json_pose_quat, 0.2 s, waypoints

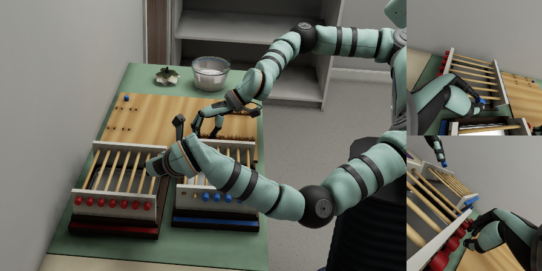R 598 161 90, 18 23 -96, 93 27 24, 14, tips 13 26 105, 20 53 106, 6 53 105. L 642 380 153, 7 -88 -47, -81 -33 49, 5, tips 13 -27 104, 13 -50 105, 6 -38 52. Base. Camera 328 1361 890, 19 -82 -54, -97 -25 4
{"right": {"position": [0.598, 0.161, 0.090], "rotation": [0.005, 0.586, 0.797, 0.145], "gripper": 0.014, "thumb": [0.013, 0.026, 0.105], "index": [0.020, 0.053, 0.106], "middle": [0.006, 0.053, 0.105]}, "left": {"position": [0.642, 0.380, 0.153], "rotation": [0.445, 0.771, -0.374, 0.261], "gripper": 0.005, "thumb": [0.013, -0.027, 0.104], "index": [0.013, -0.050, 0.105], "middle": [0.006, -0.038, 0.052]}, "base": [0.000, 0.000, 0.000]}

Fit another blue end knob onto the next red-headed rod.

{"right": {"rotation": [0.002, 0.586, 0.797, 0.147], "gripper": 0.015, "index": [0.020, 0.053, 0.105]}, "left": {"position": [0.618, 0.403, 0.147], "rotation": [0.499, 0.748, -0.327, 0.290], "gripper": 0.000, "thumb": [0.015, -0.038, 0.101], "index": [0.015, -0.038, 0.101]}}
